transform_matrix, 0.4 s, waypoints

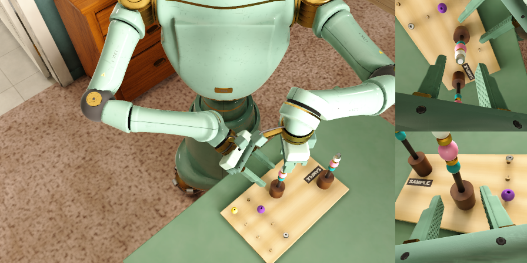R 483 119 87, 38 76 -52, 90 -44 0, 50. L 501 157 205, 0 -1 -100, -100 -7 0, 40. Camera 945 10 1020, -53 -7 -84, -6 100 -5
right matrix: 0.230 0.897 0.377 0.483 0.472 -0.442 0.763 0.119 0.851 0.002 -0.525 0.087; gripper: 0.050
left matrix: 0.071 -0.997 0.001 0.501 -0.997 -0.071 -0.012 0.157 0.012 0.000 -1.000 0.205; gripper: 0.040

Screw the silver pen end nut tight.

right matrix: 0.228 0.897 0.378 0.462 0.476 -0.441 0.761 0.079 0.850 0.006 -0.527 0.145
left matrix: 0.105 -0.995 0.000 0.501 -0.994 -0.105 -0.011 0.157 0.011 0.001 -1.000 0.258
